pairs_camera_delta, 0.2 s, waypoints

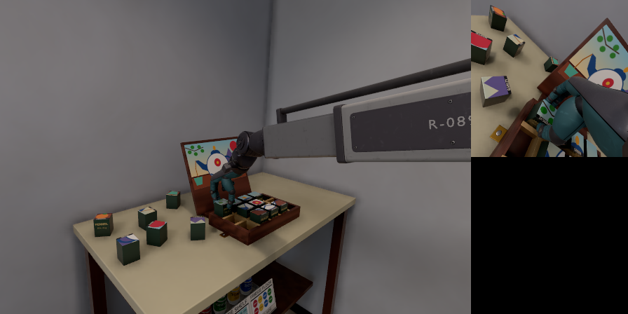R -42 145 827, 1 97 24, -72 -15 67, 37, tips 15 17 122, 23 70 123, 6 70 123, -8 28 64, -17 31 56. Base. Camera 390, 4 -97 -22

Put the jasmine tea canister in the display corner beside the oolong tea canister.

position x=+2 y=+14 z=+3 rotation rx=+0.1 ry=-0.5 rz=+2.1 grip=-15 thumb thumb_x=+0 thumb_y=+10 thumb_z=-2 index index_x=-1 index_y=-5 index_z=-1 middle middle_x=+0 middle_y=-5 middle_z=-2 ring ring_x=+0 ring_y=+0 ring_z=-1 little little_x=+1 little_y=-1 little_z=+2 | base forward=+0 left=+0 turn_left=+0.0
